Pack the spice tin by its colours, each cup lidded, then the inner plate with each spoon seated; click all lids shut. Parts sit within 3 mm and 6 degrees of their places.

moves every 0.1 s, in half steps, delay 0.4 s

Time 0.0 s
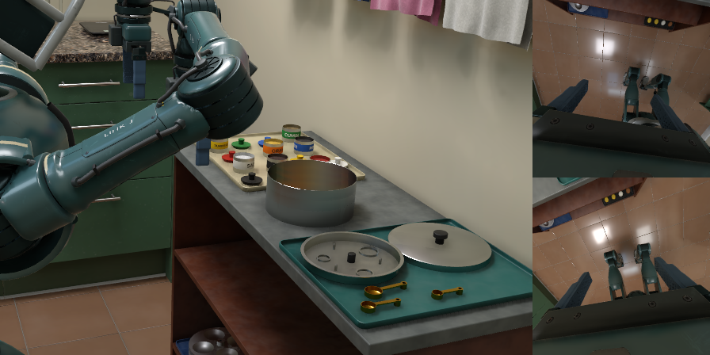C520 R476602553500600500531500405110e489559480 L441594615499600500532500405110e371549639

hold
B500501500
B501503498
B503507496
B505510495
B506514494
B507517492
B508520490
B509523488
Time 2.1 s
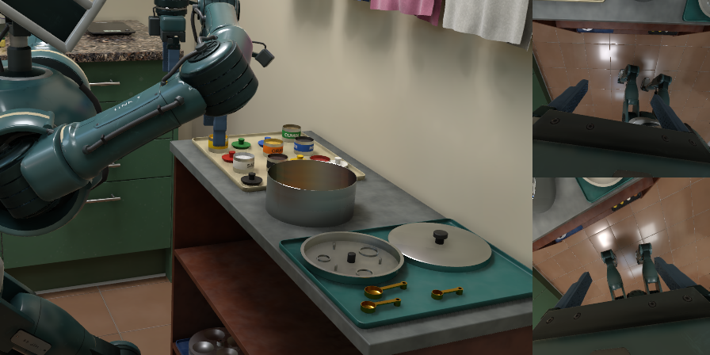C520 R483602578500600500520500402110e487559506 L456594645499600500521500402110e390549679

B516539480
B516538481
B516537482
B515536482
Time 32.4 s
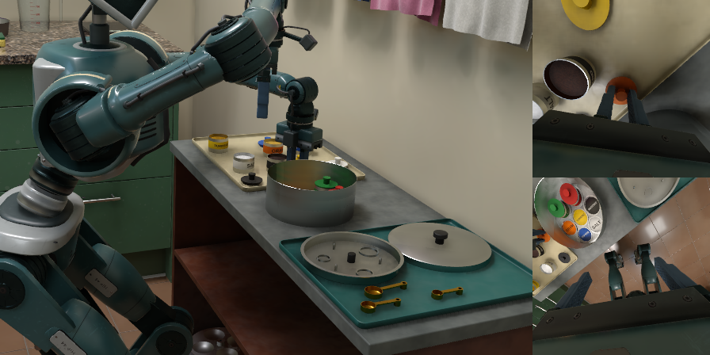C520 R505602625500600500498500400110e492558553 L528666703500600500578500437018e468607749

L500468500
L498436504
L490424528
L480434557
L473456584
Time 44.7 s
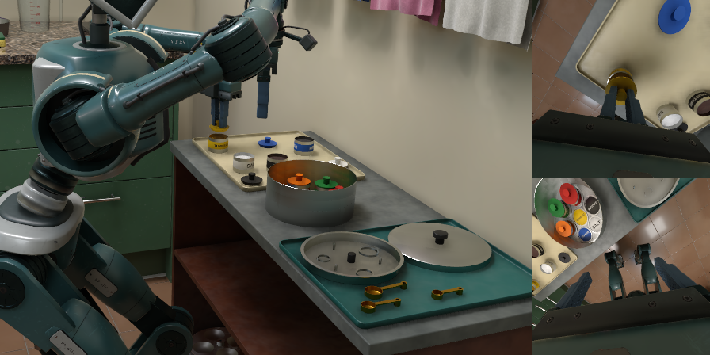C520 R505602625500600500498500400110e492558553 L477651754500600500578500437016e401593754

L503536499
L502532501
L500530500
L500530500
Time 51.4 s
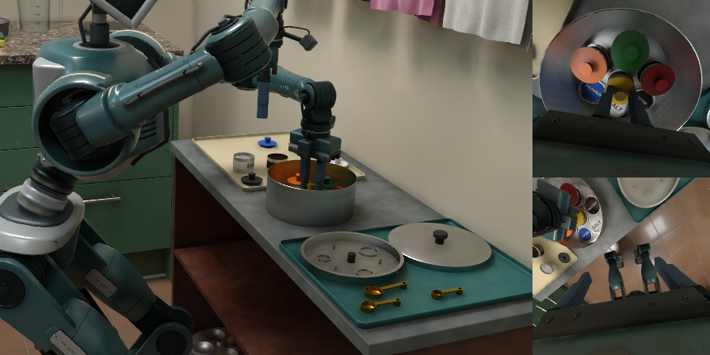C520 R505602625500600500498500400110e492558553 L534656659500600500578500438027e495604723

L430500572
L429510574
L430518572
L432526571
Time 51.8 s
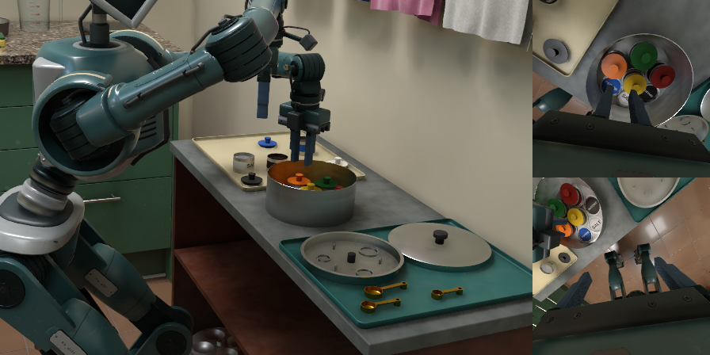C520 R505602625500600500498500400110e492558553 L526643667501600500578500437027e489599732

L438542563
L449554552
L469556532
L487548516
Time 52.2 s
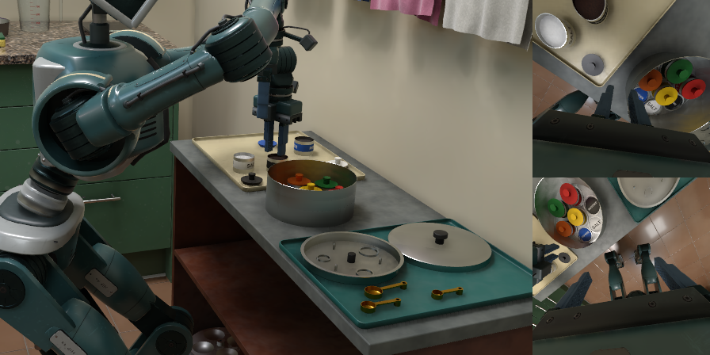C520 R505602625500600500498500400110e492558553 L511645683501600500578499438027e472600747

L496530505
hold
hold
hold
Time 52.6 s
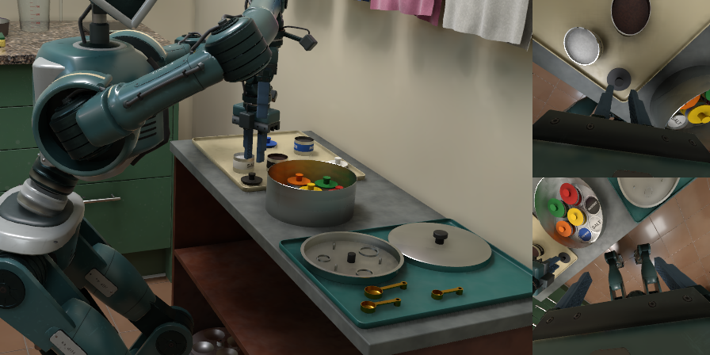C520 R505602625500600500498500400110e492558553 L501655694500600500578500438027e456602755

L502516501
L503532499
L501536498
L500530500
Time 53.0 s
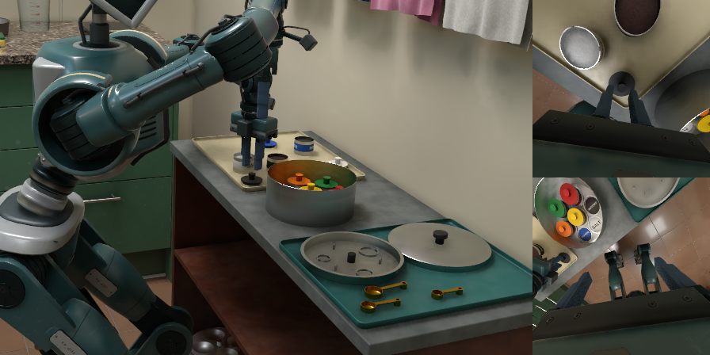C520 R505602625500600500498500400110e492558553 L500659695500600500578500437027e455603755

L500518500
L500506500
hold
L500500500500500500473
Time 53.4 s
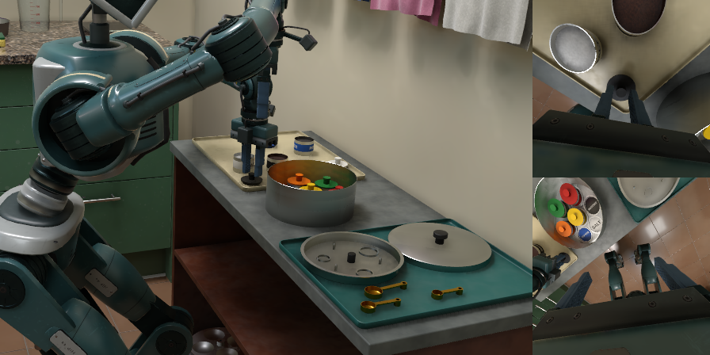C520 R505602625500600500498500400110e492558553 L500664695500600500578500437027e456604755

hold
hold
hold
hold
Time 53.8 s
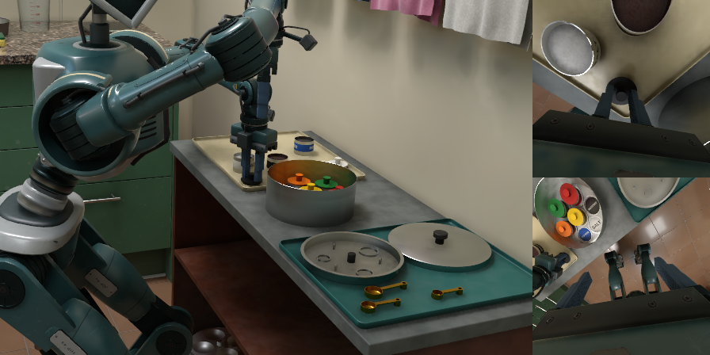C520 R505602625500600500498500400110e492558553 L500666695500600500578500437027e456605755

hold
L504470506e497486503
L510442517e491476505
L526432540
L540438563
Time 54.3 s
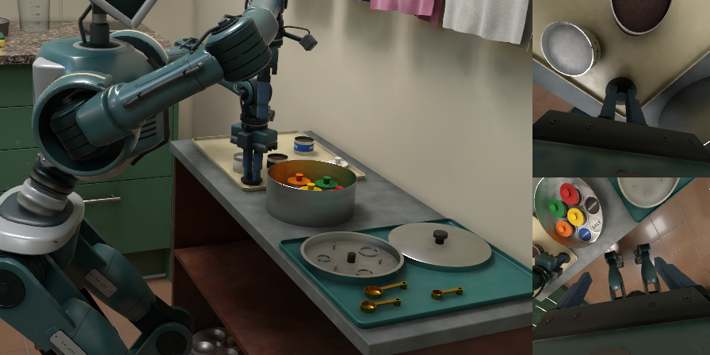C520 R505602625500600500498500400110e492558553 L500666695500600500578500437016e456605755

L551454579
L554470582500500500500
L547490568
L533504549
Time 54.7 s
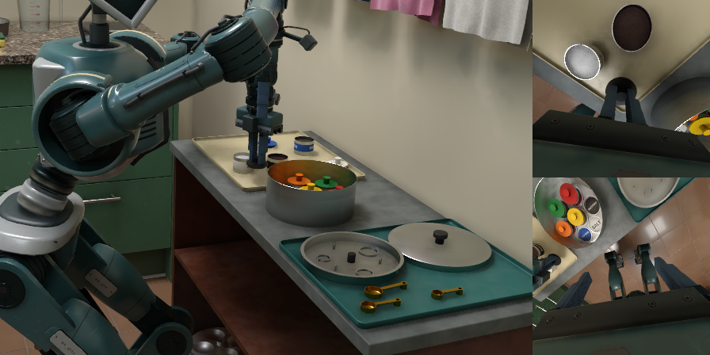C520 R505602625500600500498500400110e492558553 L505655701500600500578500437016e454601756

L518508525
hold
hold
hold
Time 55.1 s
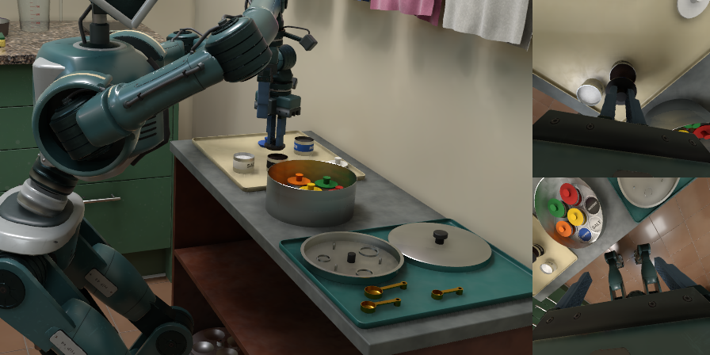C520 R505602625500600500498500400110e492558553 L515650716500600500578500437016e452600757

hold
L501518498
L501536498
L503540499
L502534501
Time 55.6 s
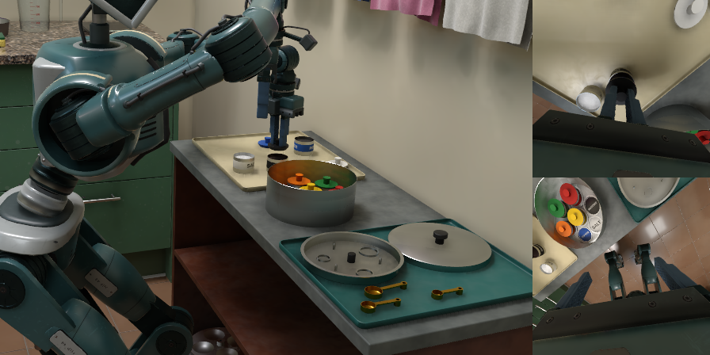C520 R505602625500600500498500400110e492558553 L516651718500600500578500437016e452600757

L500532500
L500534500
L499536502
L497532501
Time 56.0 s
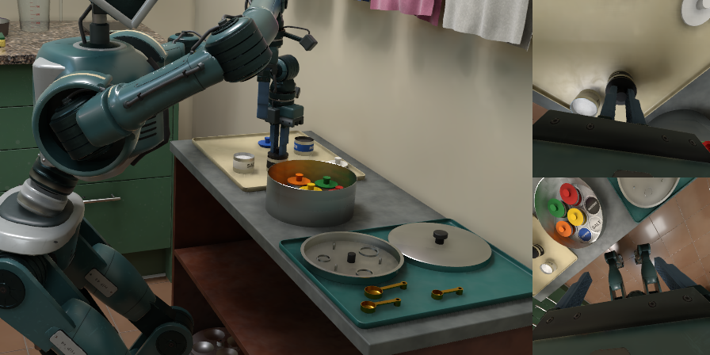C520 R505602625500600500498500400110e492558553 L517657718500600500578500437016e452601756

L497512501
L497486501
L498458499
L498436499
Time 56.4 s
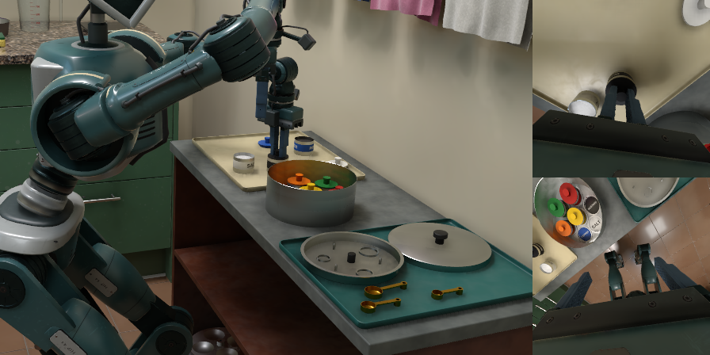C520 R504602625500600501498501400110e492558553 L517658718501600500578499438016e452601756

L498454499
L500484500
hold
hold
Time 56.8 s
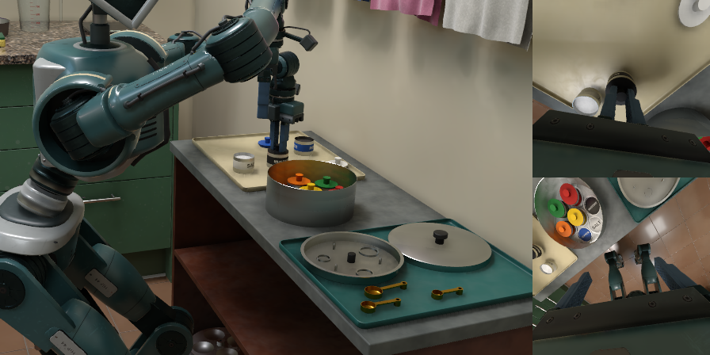C520 R505602625500600500498500400110e492558553 L517652718500600500578500437016e452601756

L502468494
L505438483
Re500500500 L514426456e543480486
L524434430e566478474
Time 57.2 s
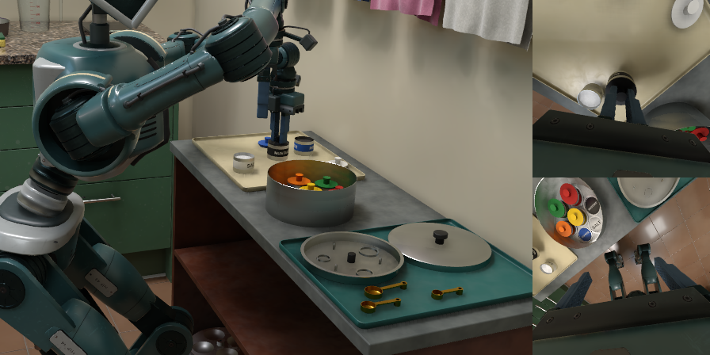C520 R505602625500600500498500400110e492558553 L516649718500600500578500437016e452600756

L531456409e581484463
L533480397e584492456
L535496393e586494446
L538500392e583490440
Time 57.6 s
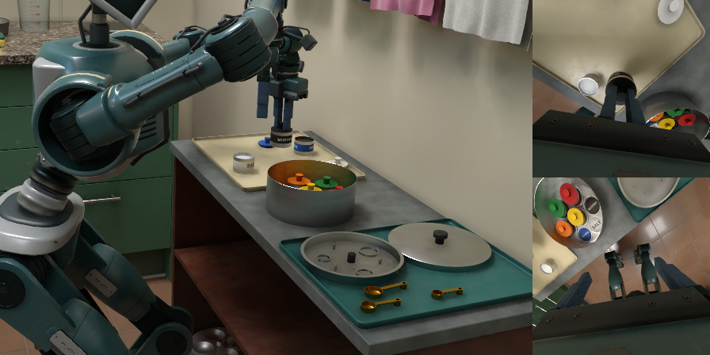C520 R505602625500600500498500400110e492558553 L519637711500600500578500438016e457598755

L538500392
L536500391
L535500393
L537502394
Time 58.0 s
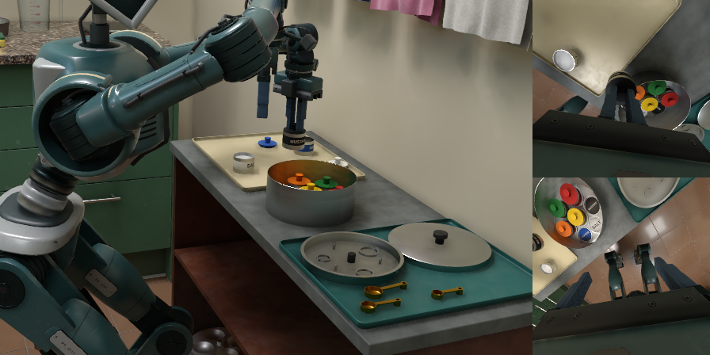C520 R505602625500600500498500400110e492558553 L526633689500600500578500438016e475595745

L537502394
L535504398
L528508419
L520512443
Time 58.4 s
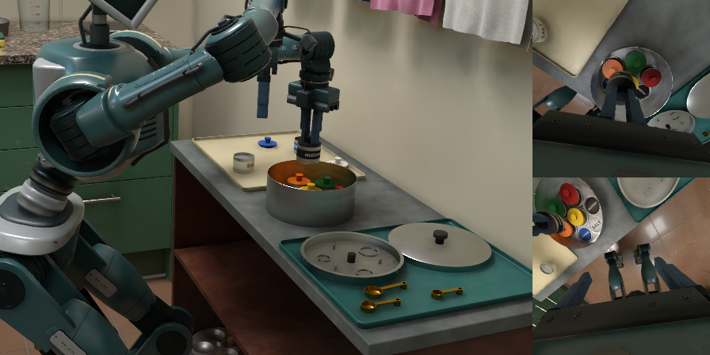C520 R505602625500600500498500400110e492558553 L532633669500600500578500438016e491594729

L510508472
L502502490
L500500500
hold
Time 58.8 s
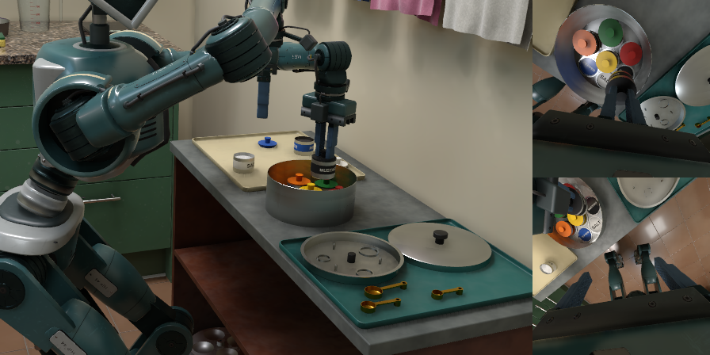C520 R505602625500600500498500400110e492558553 L540634646500600500578500438016e501593711

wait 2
L500522500
L500548500
L502572501
L502578501
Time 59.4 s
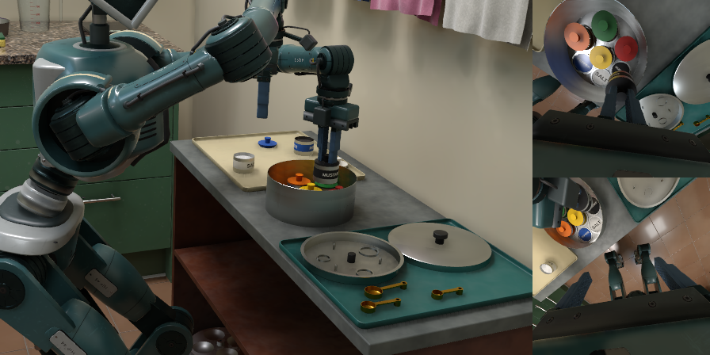C520 R505602625500600500498500400110e492558553 L540635644500600500578500437016e502593708

L502568501
L500552500
L500538500
L500528500
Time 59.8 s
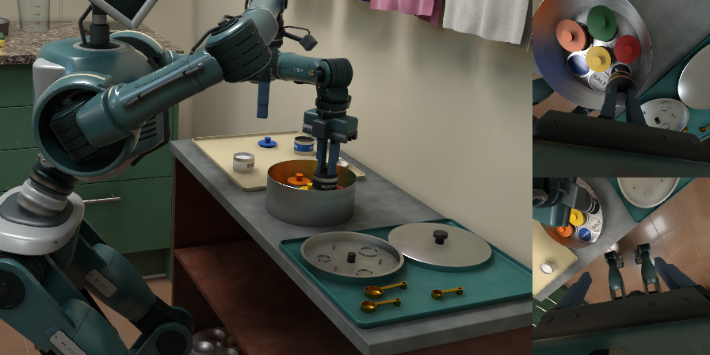C520 R505602625500600500498500400110e492558553 L540644644500600500578500437016e502598709

hold
L500504500
hold
hold
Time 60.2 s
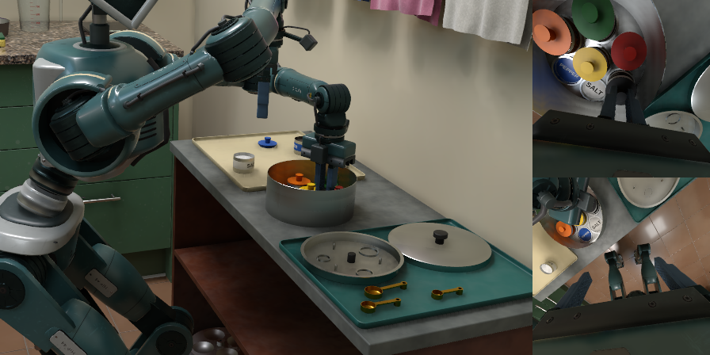C520 R505602625500600500498500400110e492558553 L540656644500600500578500437016e502604709

L500502500500500500511
hold
hold
hold
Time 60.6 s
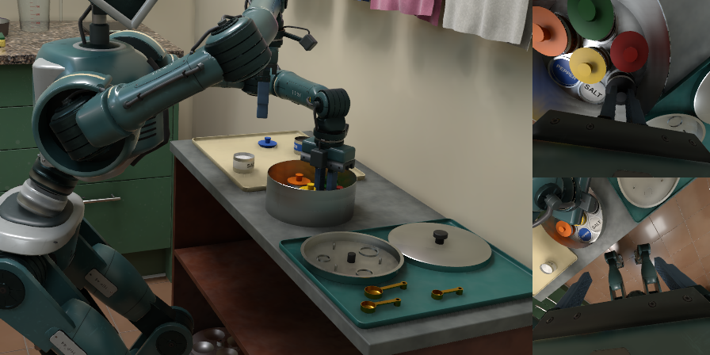C520 R505602625500600500498500400110e492558553 L540658644500600500578500437016e502604709

hold
hold
L498470506
L496440515
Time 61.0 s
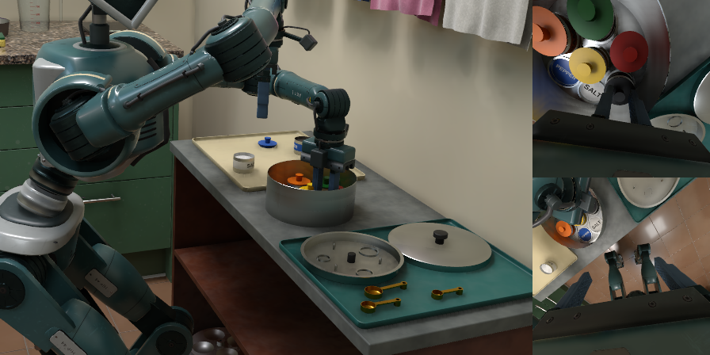C520 R505602625500600500498500400110e492558553 L540658644500600500578500437027e502604709

L490426539
L483436565
L479458589
L474484600
L473502604
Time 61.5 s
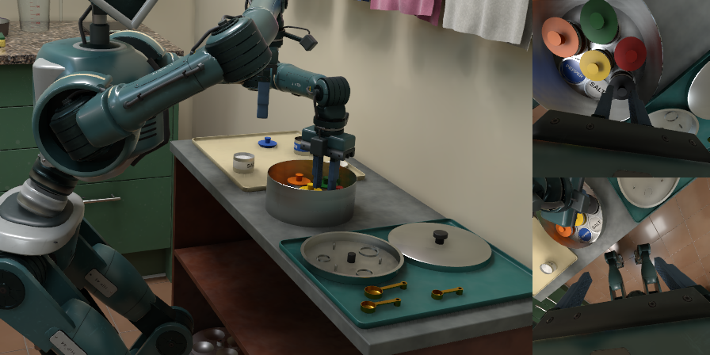C520 R505602625500600500498500400110e492558553 L540650646500600500578500437027e502602710

L472510606
L474510606
L475510604e433498565
L475512604
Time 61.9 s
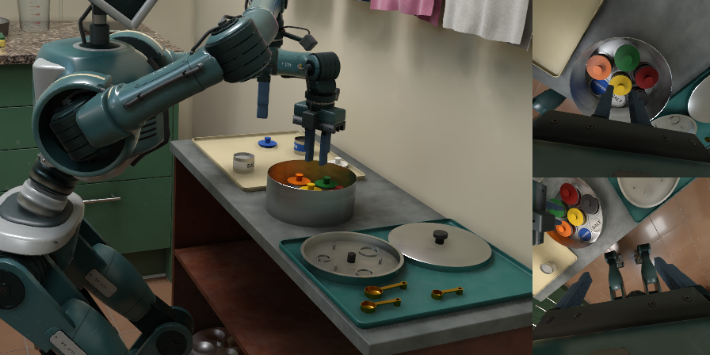C520 R505602625500600500498500400110e492558553 L535643666501600500578499437027e494598725

L475512604
L472512606
L475510604
L475510604
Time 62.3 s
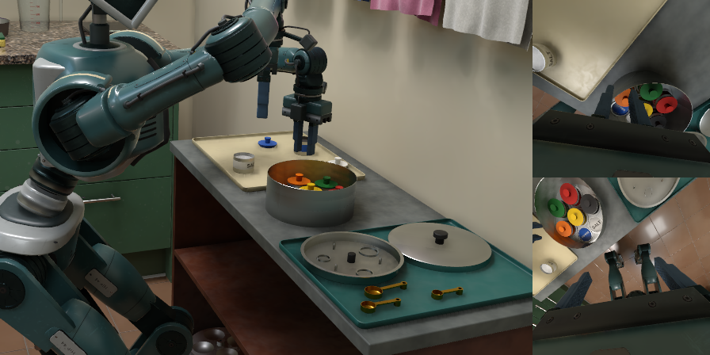C520 R505602625500600501498501400110e492558553 L530645688500600500578499437027e480599741

L475510604
L474510606
L472512606
L472512606
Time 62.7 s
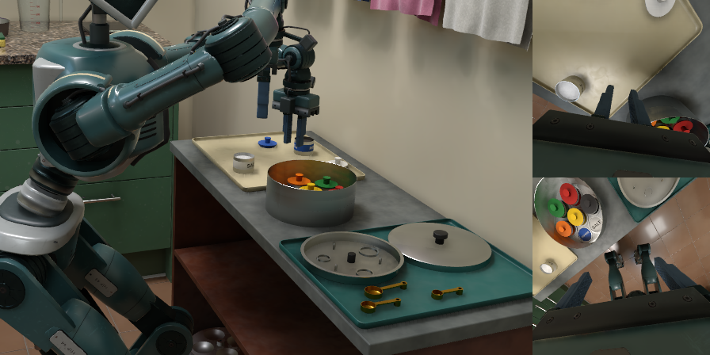C520 R505602625500600500498500400110e492558553 L525647711500600500578500437027e464600752

L475510604
L475512604
L475512604
L475518603
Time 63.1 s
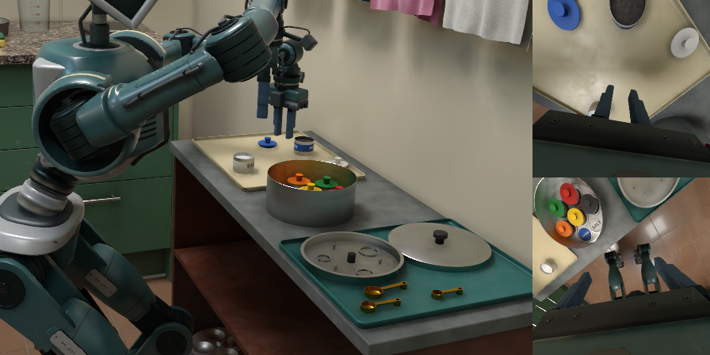C520 R505602625500600500498500400110e492558553 L519650734500600500578500437027e449600757

L477524595
L482530573
L487532545
L496522520
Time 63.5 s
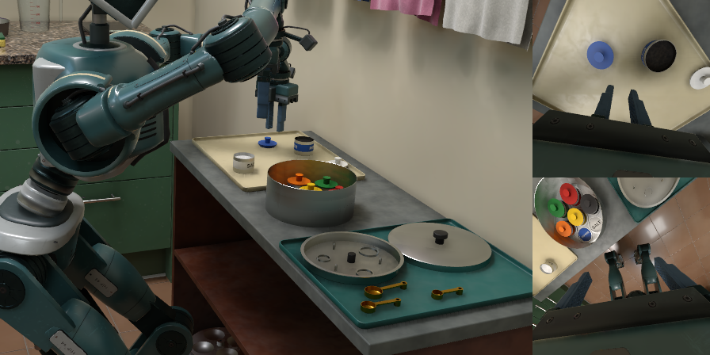C520 R505602625500600500498500400110e492558553 L514652757500600500578500437027e439599759

L498508506
L500500500
hold
L501502498
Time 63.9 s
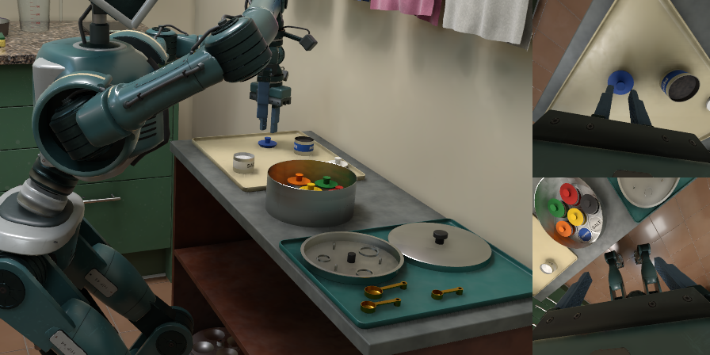C520 R505602625500600500498500400110e492558553 L510658770500600500578500437027e436599760

L501516498
L501532498
L501536498
L500532500
L500518500
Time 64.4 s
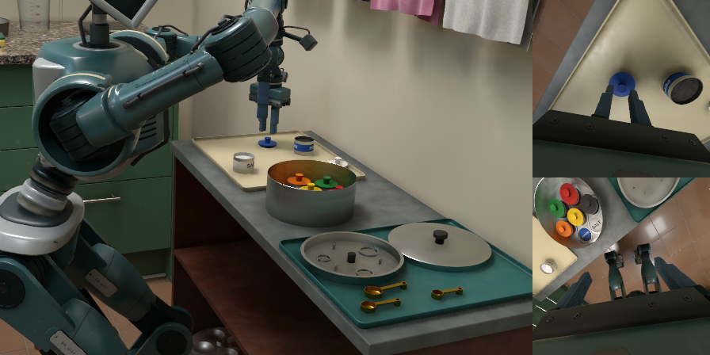C520 R505602625500600500498500400110e492558553 L510659770500600500578500437027e436599760

hold
hold
L500500500500500500473
hold
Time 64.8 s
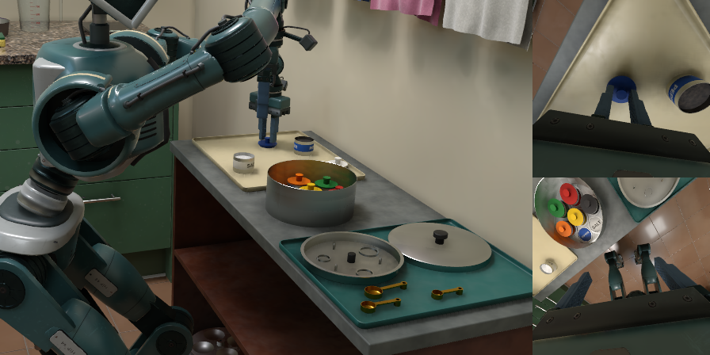C520 R505602625500600500498500400110e492558553 L510665770500600500578500437027e437600759

hold
hold
hold
hold
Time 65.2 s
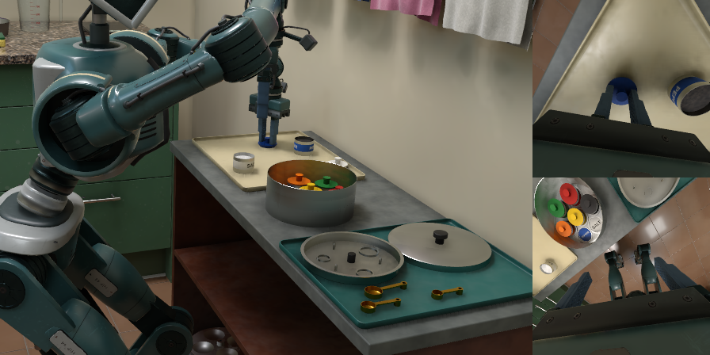C520 R505602625500600500498500400110e492558553 L510666770500600500578500437025e437600759

L506472496
L518444493
L543432481
L567438470e564500493
L584452462e582498485
